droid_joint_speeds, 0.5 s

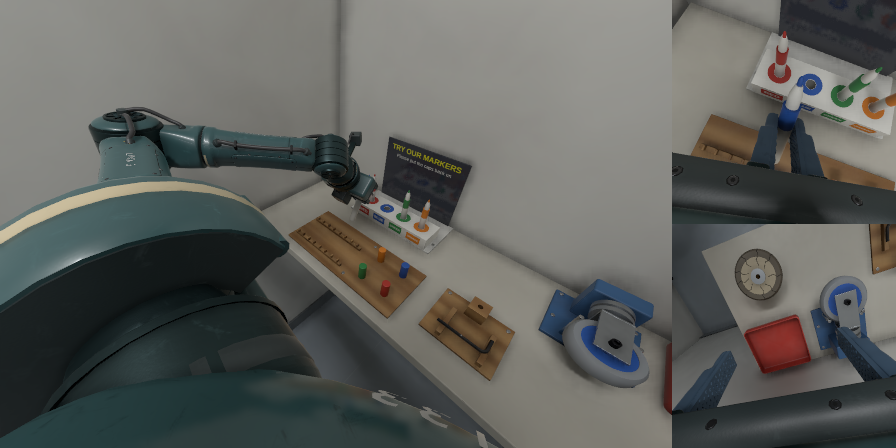R joints 115 37 -100 83 -71 98 -135, 508 -204 266, 0 0 -100, 0 100 0, 110. L joints 80 90 -90 123 51 -61 -121, 454 432 112, 59 19 -78, 26 -97 -5, 15. Torso joints 351. Base. Head 51 41. Camera 82 66 480, 47 59 -66, 78 -62 0

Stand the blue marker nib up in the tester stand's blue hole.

[0.00, 0.00, 0.00, 0.00, 0.00, 0.00, 0.00, 0.00, -0.23, -0.25, -0.09, -0.03, -1.19, 0.10, 0.93, 1.00, 0.000, 0.000, 0.000, 0.000, 0.00, 0.00]
